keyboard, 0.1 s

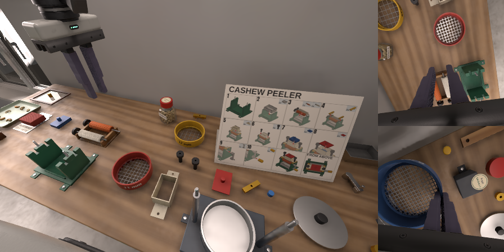R 657 379 178, 0 100 0, -77 0 -64, 4. L -257 213 373, 0 100 0, -44 0 -90, 24. Base. Head 17 43. Camera 516, 0 68 73, 100 0 0

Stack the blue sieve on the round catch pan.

R> a16 r13 e3 x4
